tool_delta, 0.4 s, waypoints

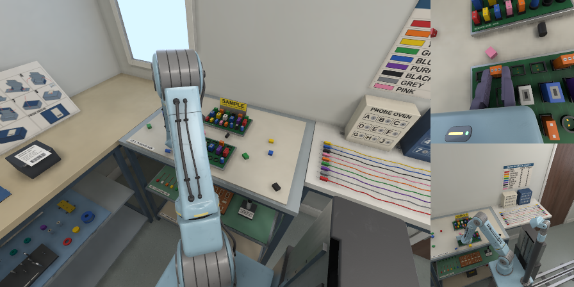R -64 574 666, 36 55 75, 90 0 -43, 19. Base. Head -63 43. Camera 626, 0 68 73, 100 0 0

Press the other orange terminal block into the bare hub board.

R491500506500500500481 B500500500
